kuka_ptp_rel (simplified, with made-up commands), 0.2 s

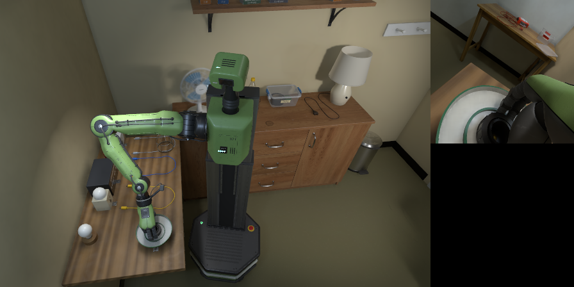R joints -52 101 129 -27 89, 356 -299 61, -1 4 -100, 96 29 0, 51, tips 12 13 124, 24 79 126, 6 79 125, -10 40 61. Torso joints 763. Base. Camera 886 45 1120, -72 -9 -68, -13 99 0

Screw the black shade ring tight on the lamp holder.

PTP_REL {A1 0.06, A2 -0.76, A3 0.60, A4 -2.06, A5 4.08}
GRIP(53.0)
SET_thumb({thumb_x -1.0, thumb_y -11.5, thumb_z 0.2})
SET_index({index_x 0.9, index_y 5.3, index_z 0.3})
SET_middle({middle_x -0.1, middle_y 4.2, middle_z -0.3})
